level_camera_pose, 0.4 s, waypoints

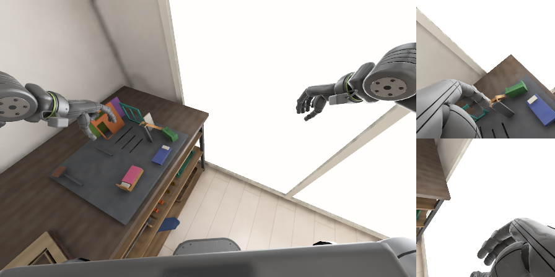R 283 311 333, 0 100 0, -23 0 97, 17, tips 13 25 105, 18 54 105, 4 54 105, -11 54 102, -23 56 92. L -316 343 307, 0 100 -1, -33 -1 -94, 62, tips 13 -2 104, 20 -76 105, 5 -76 105, -8 -34 55, -18 -33 50. Base. Camera 641, 0 79 61, 100 0 0
R571578333500600500477500597017t500500500i500500500m500500500r500500500l500500500 L421586327500600499467499406062t500500500i500500500m500500500r500500500l500500500 B500500500

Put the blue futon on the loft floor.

L428603333500600500426500433062t500499500
